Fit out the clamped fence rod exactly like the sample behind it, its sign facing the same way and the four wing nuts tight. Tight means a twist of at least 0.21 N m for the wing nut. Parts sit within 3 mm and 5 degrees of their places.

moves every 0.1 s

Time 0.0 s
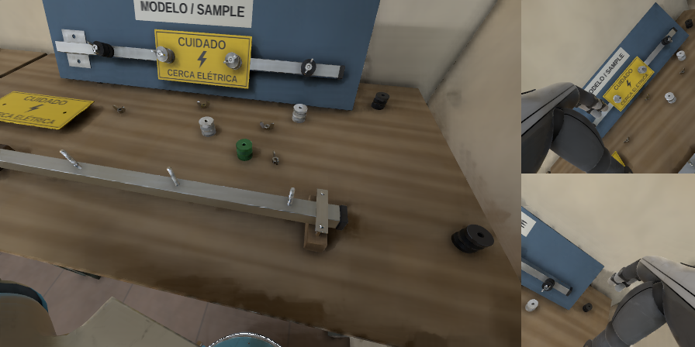C551 R534485330500600500538500593096t515488623i521606624m504606625e552483257 L418492312500600500462500407096t515512623i521394624m504394625e375503268 E522551

hold
B499503499
B497512498
B494525496
B492537494
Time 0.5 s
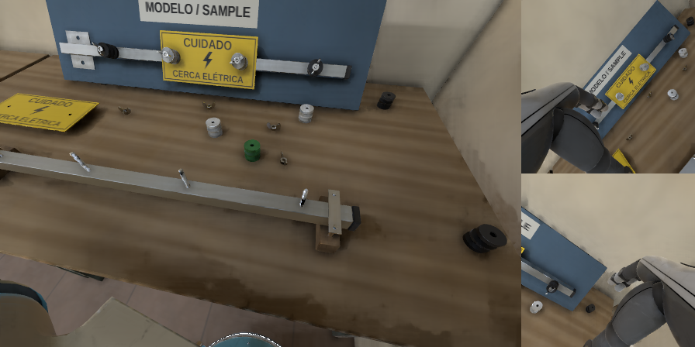C551 R534485330500600500538500593096t515488623i521606624m504606625e554483257 L418491312500600500463500407096t515512623i521394624m504394625e377503268 E522551

B489547492
B488554491
B487559490
B486561490
B486561490
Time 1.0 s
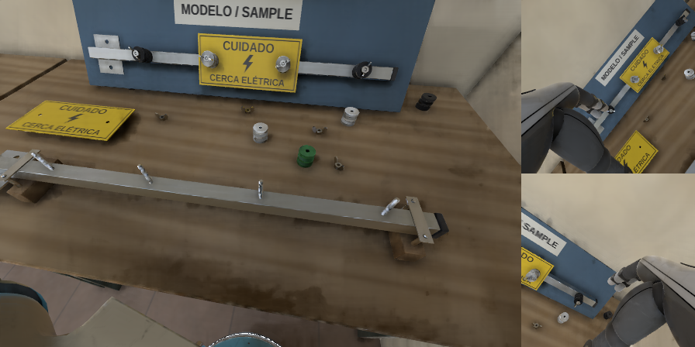C551 R534485330500600500538500593096t515488623i521606624m504606625e556483257 L418492312500600500463500407096t515512623i521394624m504394625e379503267 E522551

B486558490
B488553491
B490545492
B492535494
B494524496
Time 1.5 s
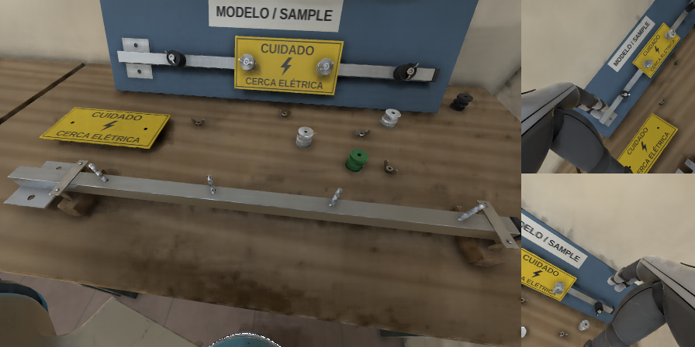C551 R534485330500600500538500593096t515488623i521606624m504606625e554483257 L418492312500600500462500407096t515512623i521394624m504394625e377503268 E522551

B497512498
hold
hold
hold
hold
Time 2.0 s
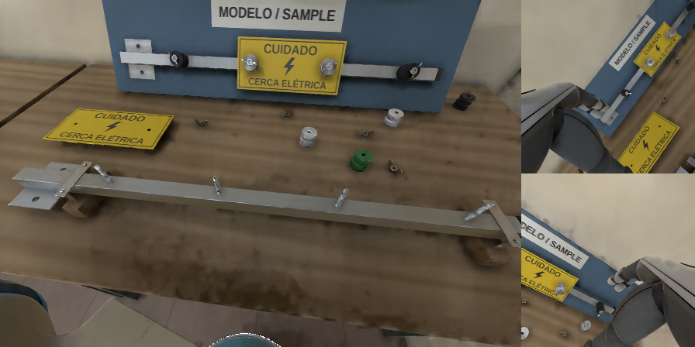C551 R534485330500600500538500593096t515488623i521606624m504606625e552483257 L418492312500600500462500407096t515512623i521394624m504394625e375503268 E522551

hold
hold
hold
R499497499 L499497499
R499490498e495491496 L499491498e499489492
R499481497501500500500e491482493 L499482497501500500500e497478486
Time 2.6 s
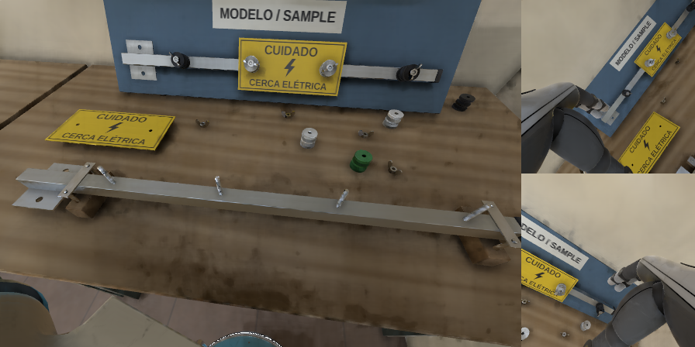C551 R535484330500600500538500593096t515488623i521606624m504606625e551484257 L418491313500600500463500407096t515512623i521394624m504394625e376503268 E522551

R499473497e477479491 L499475496e498471483
R499472498e457483492 L499473498e500468485
R498470497501500499500e467480490 L500474501e501468487
R496469492e486476489 L500476501e500471489
R496465488502500498500e495473487 L501477500e499472490
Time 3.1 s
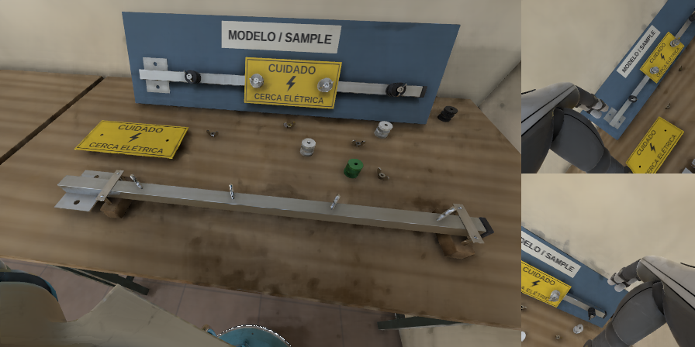C551 R536481333501600503537497593096t515488623i521606624m504606625e541485259 L420490318500600501462501407096t515512623i521394624m504394625e378500267 E522551

R495464488502500499500e495472487 L501477501e499472491
R494466489502500499500e495473487 L500480502e499473492
R496474491501501499500e500475491 L501485503e497477493
R498486495e502485495 L502493503499500500500e498486496
R499496499500500500500
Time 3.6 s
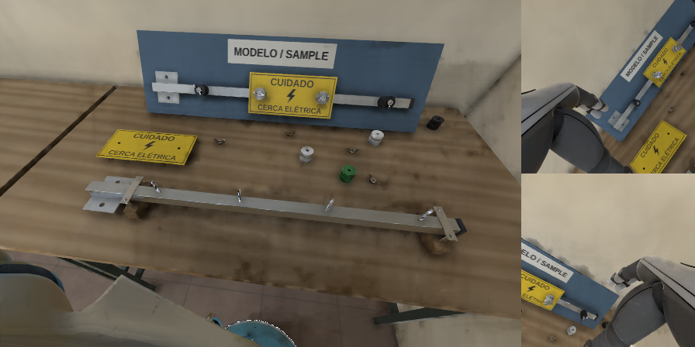C551 R536479333502600506538494592096t515488623i521606624m504606625e542483259 L422493324500600500462500407096t515512623i521394624m504394625e379498268 E522551

hold
hold
hold
hold
Li500499500
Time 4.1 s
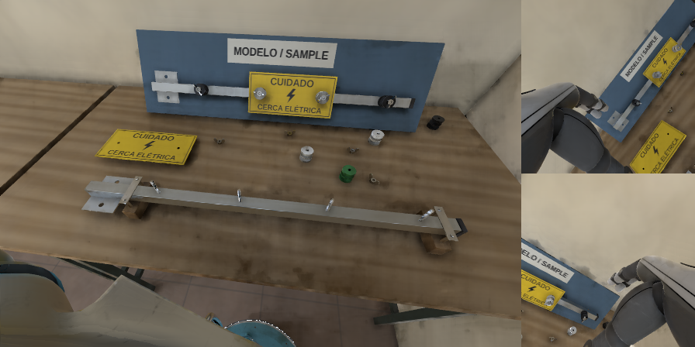C551 R536479333502600506537494593096t515488623i521606624m504606625e542482258 L422493324500600500462500407096t515512623i521394624m504394625e379497268 E522551

Lt500505498i500494497m500497498
Lt499512494i500488494m500490494
Lt499519489i500481488m500482489
Lt501520485i500480486m500482487
Lt498513489m500489491
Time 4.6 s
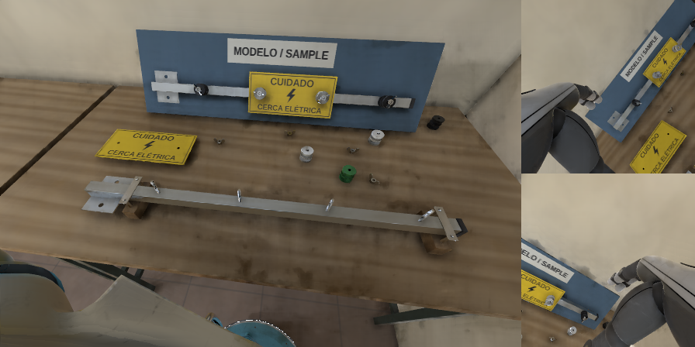C551 R536479333502600506537494592096t515488623i521606624m504606625e542482258 L422493324500600500462500407096t515533611i521376613m504376613e379497267 E522551

Lt500506493i500492492m500492493
R500500500 Lt500502497
hold
R501500500e507499500 L500501502t501500500
R504503498e533495499 L499506505
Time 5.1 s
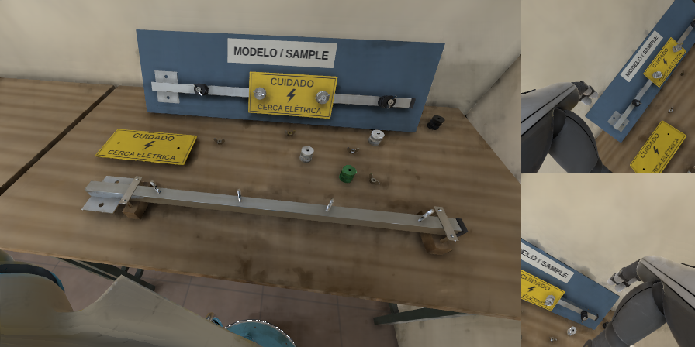C551 R536479333502600506537493592096t515488623i521606624m504606625e543482258 L422493325500600500462500407096t515536606i521370607m504370608e379498268 E522551

R508507494500499500500e549493496 L499510508500499500500
R511510492e545495494 L500512510
R510510492499499501500e534498495 L499512510500499500500
R512513490499498501500 L497518514500498500500
R520521484499497500500 L496528523500498500500
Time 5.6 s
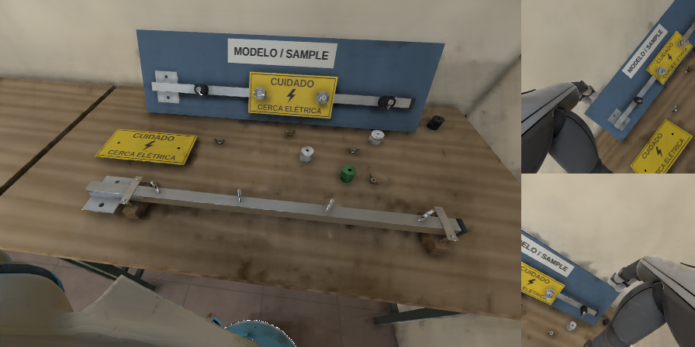C551 R542485328502600506535494593096t515488623i521606624m504606625e565480256 L421501331500600500465500406096t515536607i521370607m504370608e377502270 E522551

R529528478499497500500 L497538531499497500500
R534533474499497501500 L497545537499496501500
R537536470499496501500 L495550541500496501500
R539539469498495500500 L494552543500496500500
R540540469498495500500 L495554543500496500500
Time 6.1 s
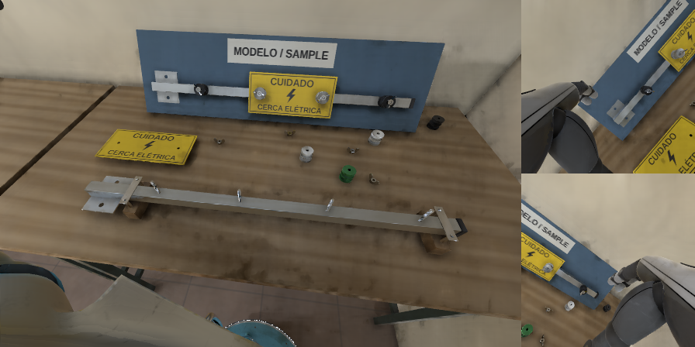C551 R561503314501600505529495596096t515488623i521606624m504606625e597489245 L419526351500600498471498404096t515536607i521370607m504370608e375514279 E522551

R540539469498496500500 L497558535500495501500
R540539468498496501500 L498562524500495501500
R537536471498496501500e535529464 L501560510500496500500
R533533474498496500500 L505556499500496500500e507585520
R532532475498496500500 L507555492500496500500e512578509
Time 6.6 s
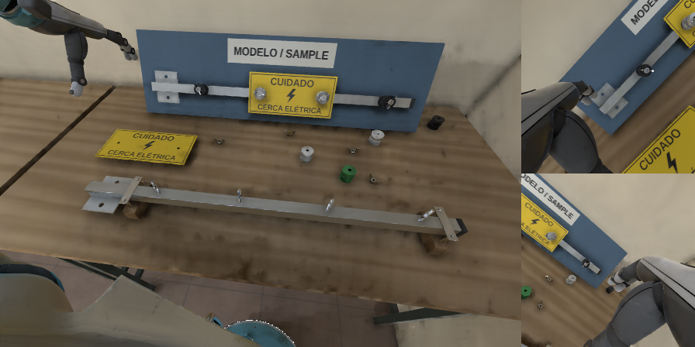C551 R580522298501600503522497598096t515488623i521606624m504606625e619505227 L420557359500600498479498402096t515536607i521370607m504370608e375543289 E522551

R536535472498496500500 L504560486499494501500
R539537469498496500500 L505561485499494501500
R540538469498496500500 L505559486499495501500
R539538470498496500500 L505552489499496501500
R535534473499497500500 L503538492
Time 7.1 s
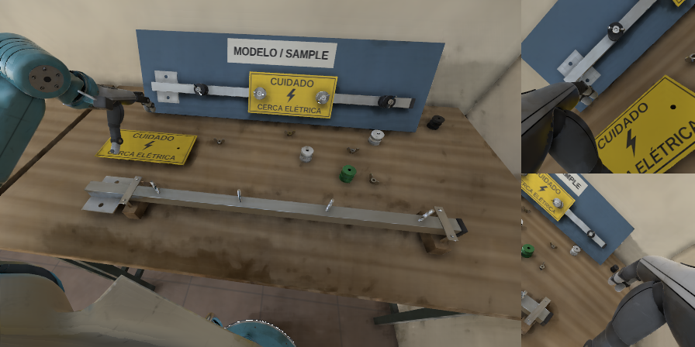C551 R600542283500600501515499599096t515488623i521606624m504606625e627524203 L422586352499600496488496401096t515536607i521370607m504370608e381573281 E522551

R529529477499497500500 L501524496
R521521484 L500511499
R513513490499499500500
R506506496
L500500500
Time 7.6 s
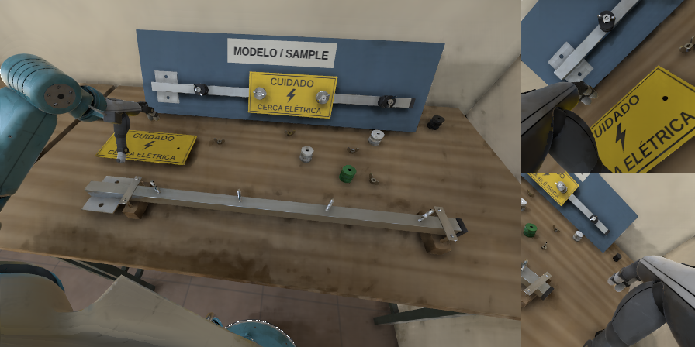C551 R608550277500600500512500599096t515488623i521606624m504606625e626532190 L422590352499600496488496401096t515536607i521370607m504370608e382576278 E522551

R500500500
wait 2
L500505500
L501512500
L501516500
L500516500
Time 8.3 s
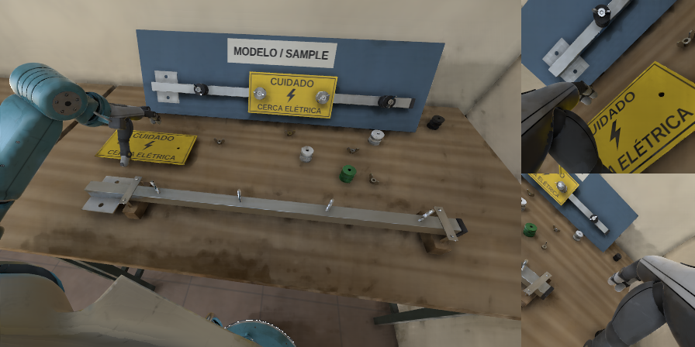C551 R608550277500600500512500599096t515488623i521606624m504606625e626532190 L422594352499600496487496401096t515536607i521370607m504370608e382578277 E522551

L500515500
L500513500
L500508500
hold
hold
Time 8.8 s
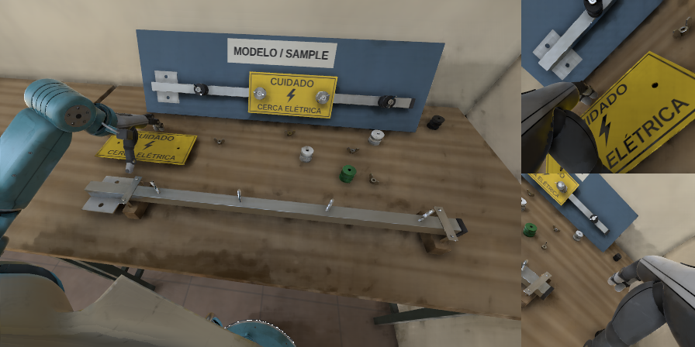C551 R608550277500600500512500599096t515488623i521606624m504606625e626532190 L422600352499600496488496401096t515536607i521370607m504370608e383581274 E522551

Lt501500501i502503503m500503504
Lt505493508i502504505m500504506
Lt506485513i501507506m500508506
Lt505487510i501513507m499512505
Lt499482509i501513507m499512505
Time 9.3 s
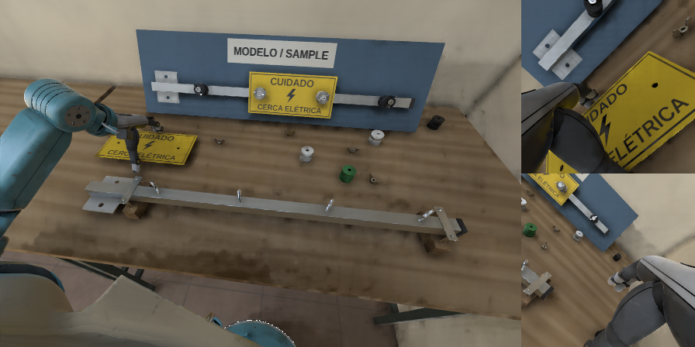C551 R608550277500600500512500599096t515488623i521606624m504606625e626532190 L422600352499600496488496401096t521523619i523381615m504380616e383581274 E522551

Lt495471509i501513506m499510505
Lt493470508i500512505m500508504
Lt497470505i500514504m500509504
L500501500t502471504i500514505m500510504
Lt502471503m500511503
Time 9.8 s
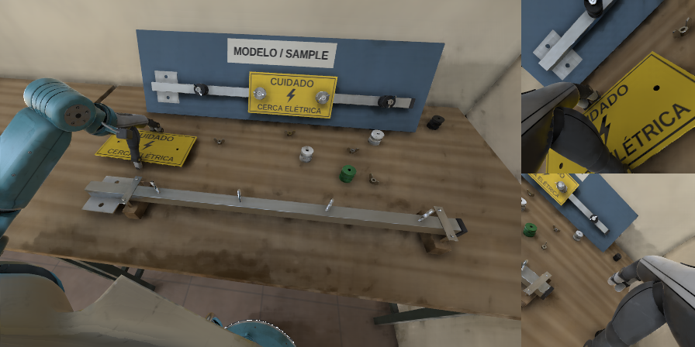C551 R608550277500600500512500599096t515488623i521606624m504606625e626532190 L422599352499600496488496401096t516506625i525385617m503389621e383580274 E522551

Lt499470502i499510504m500509502
Lt496470502i499511504
Lt495471501
L503494500t495473501i500513505
L509481500
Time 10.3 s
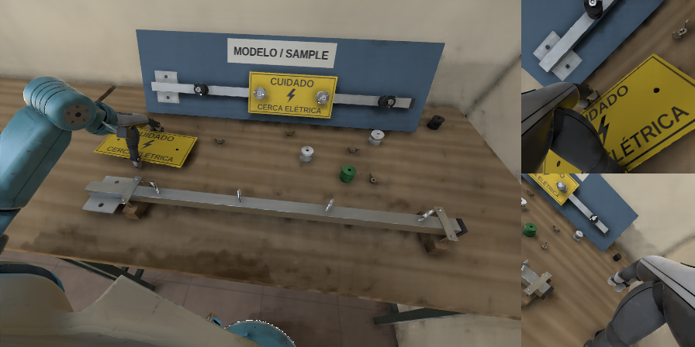C551 R608550277500600500512500599096t515488623i521606624m504606625e627532190 L423598351499600496488496401096t510503625i524383617m503388621e383580275 E522551

L523473501
L541475500
L552481498500499499500
L555485497e523494542
L556487498e532498543
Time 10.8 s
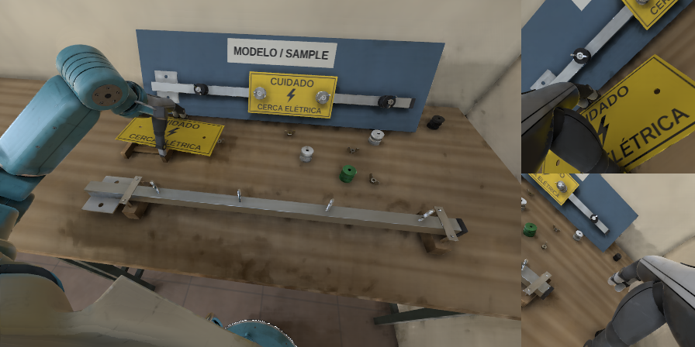C551 R608550277500600500512500599096t515488623i521606624m504606625e627532190 L446587351499600496489496401096t509503624i525383617m503388621e388573292 E522551

L557487498500500500500e535493544
L557486495e536487542
L556487491500499500500e538485539
L552487484e537483534
L547488473e535481528
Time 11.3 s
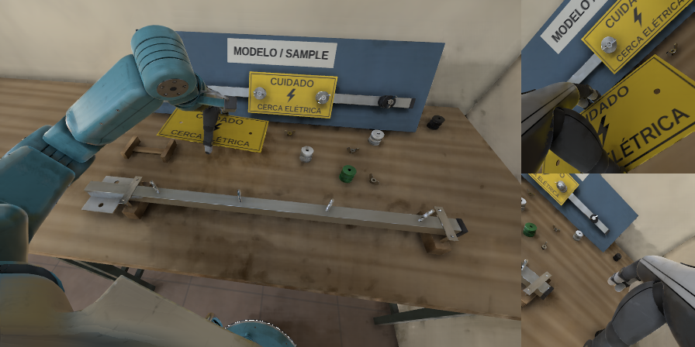C551 R608550277500600500512500599096t515488623i521606624m504606625e626532190 L475581345499600496490496401096t509503624i525383617m503388621e407567313 E522551

L542488463e528469526
L538488457500500499500e525455525
L534489455e528447523
L533490454e535446520
L533490453e545449515
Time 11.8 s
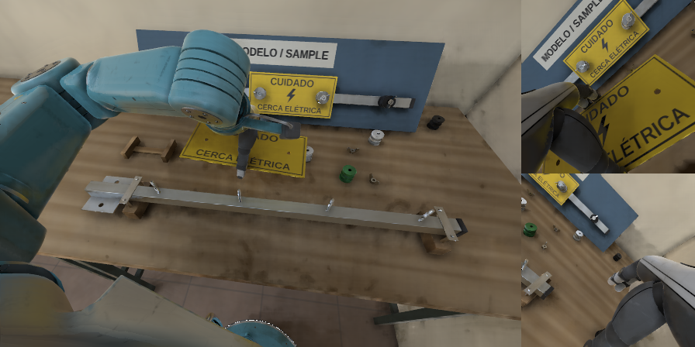C551 R608550277500600500512500599096t515488623i521606624m504606625e626532190 L494575323499600497491497400096t509503624i525383617m503388621e424545326 E522551

L533489453499499500500e554452509
L532490454e557456502
L532493456e556457495
L526500464e545464491
L516508477e528477492
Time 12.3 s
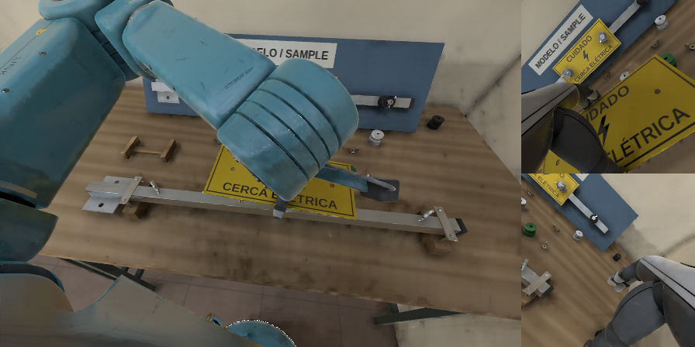C551 R608550277500600500512500599096t515488623i521606624m504606625e626532190 L509573302499600497492497400096t509503624i525383617m503388621e451522326 E522551

L507510489e513488495
hold
hold
hold
L500500500
L500501500499499499500
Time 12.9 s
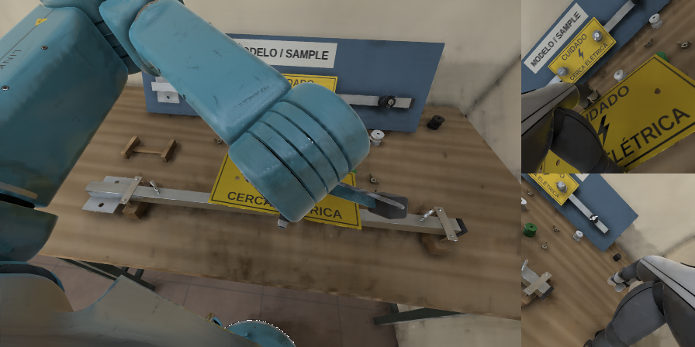C551 R608550277500600500512500599096t515488623i521606624m504606625e626532190 L510575300499600496492496400096t509503624i525383617m503388621e455519325 E522551

L500505501498497498500e498501500
L501509502498495496500e496500501
L501512501e499499500
L500512500e500498500
L500508500e501496499
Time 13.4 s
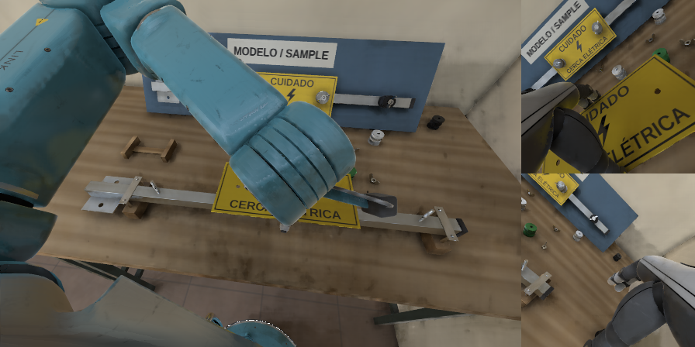C551 R608550277500600500512500599096t515488623i521606624m504606625e626532190 L510579300503600494496494400096t509503624i525383617m503388621e454519325 E522551

Le500492498
hold
hold
hold
hold
Le500496499
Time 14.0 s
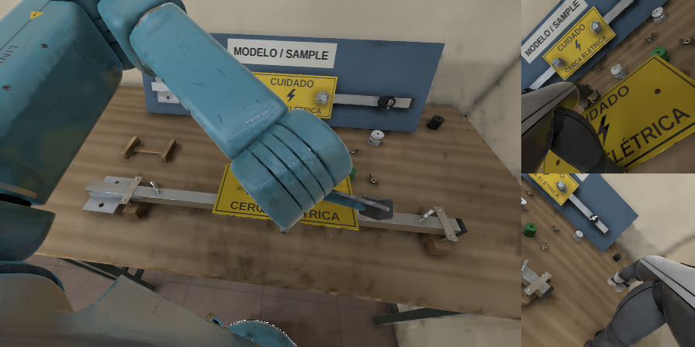C551 R608550277500600500512500599096t515488623i521606624m504606625e626532190 L510580300503600494496494400096t509503624i525383617m503388621e454517324 E522551

L500500500499499499500e498492498
L501501500e499492498
L500502500500500500500e499493499
L500503501e501497499
L500503500e501500500
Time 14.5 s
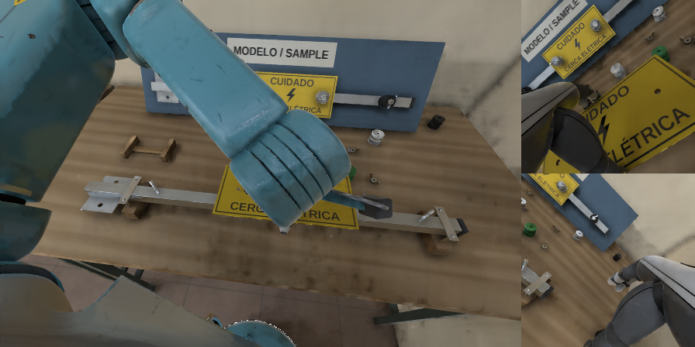C551 R608550276500600500512500599096t515488623i521606624m504606625e626532190 L510581300504600494497494400096t509503624i525383617m503388621e454514323 E522551

L500504499e501502501
L500504500e501500500
hold
hold
hold
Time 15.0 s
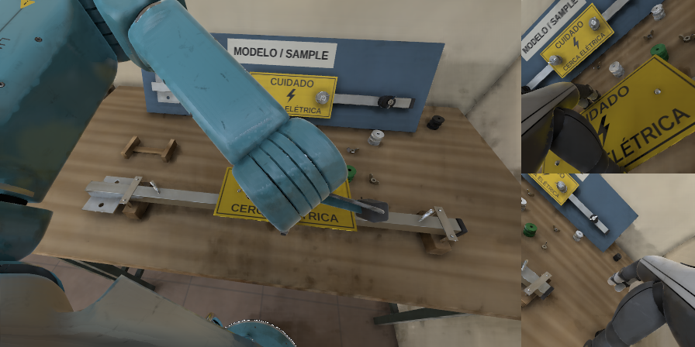C551 R608550277500600500512500599096t515488623i521606624m504606625e626532190 L510583300504600494497494400096t509503624i525383617m503388621e454514324 E522551

L500506500
L500512500
L500515500
L500515500
L500514500
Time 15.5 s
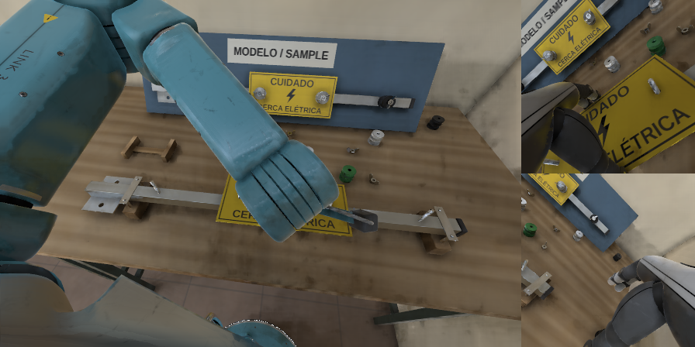C551 R608550277500600500512500599096t515488623i521606624m504606625e626532190 L510589300504600494497494400096t509503624i525383617m503388621e456518324 E522551

L500511500
L500506499
hold
L500500500
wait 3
E498500
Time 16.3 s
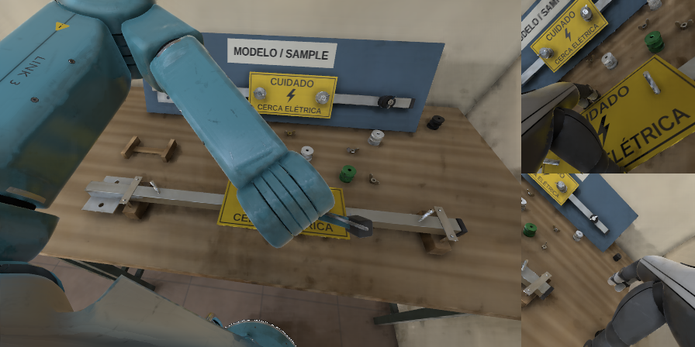C551 R608550277500600500512500599096t515488623i521606624m504606625e626532190 L510591300504600494497494400096t509503624i525383617m503388621e457520325 E522551

E483500
E459500
E440500
E440500
E459500
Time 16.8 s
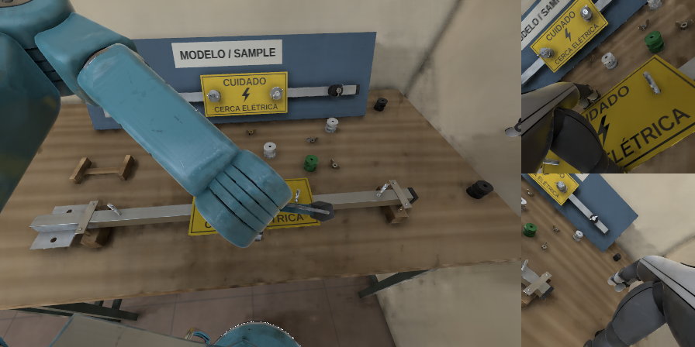C551 R595550301500600500489500599096t515488623i521606624m504606625e633532221 L494591301505600495520494402096t509503624i525383617m503388621e437520313 E509551

hold
hold
hold
hold
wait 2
R509511507500502500500t500503501i500497501m500497500 L500500500500499500500t504482502i499509504m500507502
